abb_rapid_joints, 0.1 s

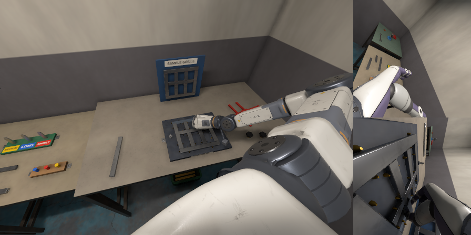R joints 28 89 -79 108 -81 -17 93, 448 -449 37, 67 -34 -65, 45 89 0, 10, tips 15 29 125, 16 63 126, 7 44 66, -10 42 59, -21 40 54. L joints 44 26 -22 135 2 -97 130, 572 182 463, 85 -51 -10, -48 -85 20, 96, tips 15 12 123, 21 -106 124, 4 -106 125, -13 -107 122, -28 -104 102. Torso joints 785. Base. Head -37 48. Camera 113 -47 645, 54 -40 -74, -60 -80 0
T_ROB_R: MoveAbsJ [28.1,89.4,-79.1,108.3,-81.2,-17.5,93.3], vmax, fine, tool0;
T_ROB_R: g_MoveTo 9.6;
T_ROB_R: Set_thumb [14.9,29.0,124.8];
T_ROB_R: Set_index [15.6,63.1,126.1];
T_ROB_R: Set_middle [6.7,44.1,66.3];
T_ROB_R: Set_ring [-10.0,42.0,59.2];
T_ROB_R: Set_little [-21.4,40.3,53.7];
T_ROB_L: MoveAbsJ [43.9,25.6,-22.3,135.1,1.6,-96.9,129.7], vmax, fine, tool0;
T_ROB_L: g_MoveTo 96.0;
T_ROB_L: Set_thumb [15.0,12.0,123.1];
T_ROB_L: Set_index [21.1,-105.6,124.2];
T_ROB_L: Set_middle [4.0,-106.2,125.3];
T_ROB_L: Set_ring [-12.6,-106.9,121.5];
T_ROB_L: Set_little [-28.1,-104.4,102.2];
Set_torso [785.2];
Set_base [0.0,0.0,0.0];
Set_head [-36.7,47.9];

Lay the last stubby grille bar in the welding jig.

T_ROB_R: MoveAbsJ [27.8,88.8,-79.3,107.8,-81.7,-18.0,93.5], vmax, fine, tool0;
T_ROB_R: g_MoveTo 0.0;
T_ROB_R: Set_thumb [15.7,34.9,123.6];
T_ROB_R: Set_index [16.4,57.1,124.8];
T_ROB_R: Set_middle [6.7,44.1,68.1];
T_ROB_R: Set_ring [-10.0,41.0,60.0];
T_ROB_R: Set_little [-20.8,40.1,53.9];
Set_base [-0.2,0.1,0.0];
Set_head [-36.6,47.9];
